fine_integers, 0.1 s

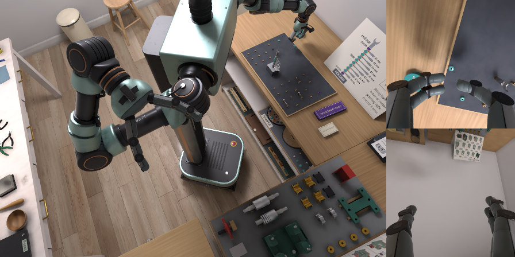R 102 -430 1647, 79 -46 -39, 52 85 5, 126, tips 0 -75 146, 12 74 147, -12 74 147. L 407 611 888, 0 0 -100, -61 -79 0, 18, tips 0 18 129, 12 -17 131, -12 -17 131. Base. Camera 262 -595 2130, -22 37 -90, 96 26 -12
10234,-42952,164743,5731,19024,-3062,12610,0,-7490,14558,1152,7364,14674,-1152,7364,14674,40714,61116,88801,29735,-10055,-16,1825,0,1829,12923,1151,-1717,13050,-1152,-1695,13089,0,0,0

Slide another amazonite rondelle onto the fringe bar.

10252,-42945,164477,5733,19026,-3052,12610,0,-7490,14558,1152,7364,14674,-1152,7364,14674,40753,61153,88466,29734,-10061,-29,1837,0,1844,12926,1151,-1727,13044,-1151,-1705,13082,-5,-3,1
